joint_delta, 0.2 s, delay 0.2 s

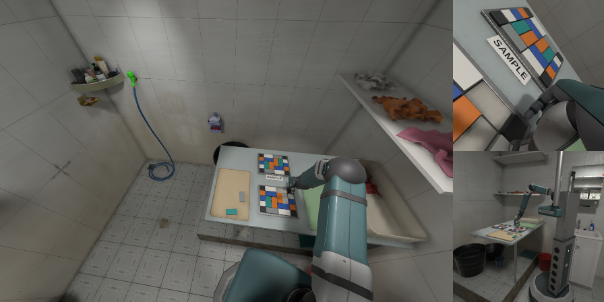R joints -8 66 92 -6 -19, 628 86 889, -9 -21 -97, 91 39 -16, 24, tips 15 20 124, 15 74 126, 6 43 74. Torso joints 840. Base. Camera 8 213 1790, 58 34 -74, 50 -86 0

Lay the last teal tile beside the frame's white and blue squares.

R483458558476514506t500496500i500503500m500500500 B500500500
